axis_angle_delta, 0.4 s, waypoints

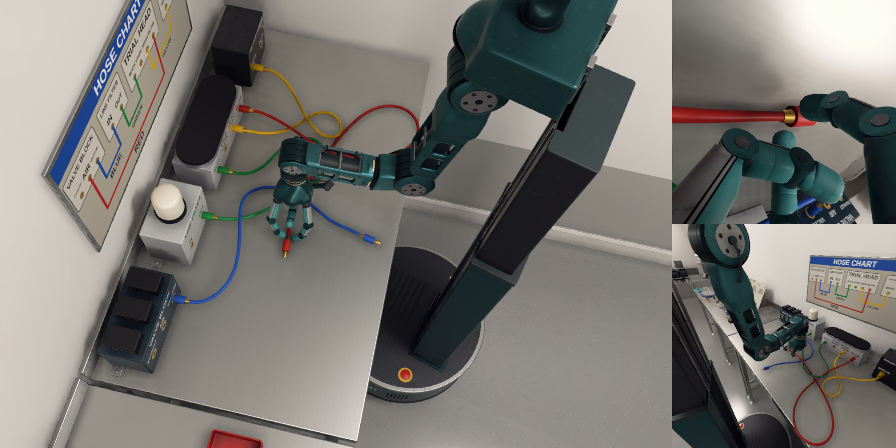R 345 200 22, -20 55 -81, -28 76 58, 29, tips 0 29 107, 19 11 152, -15 9 151. Base. Camera 5 755 1440, 16 -40 -90, -88 -47 5

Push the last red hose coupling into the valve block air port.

position: 0.0 0.0 3.1; rotation: 0.28 0.15 0.95 0.1; gripper: 3.1; thumb: 0.0 0.0 0.0; index: 0.0 0.0 0.0; middle: -0.3 0.2 0.1
base: 0.0 0.0 0.0
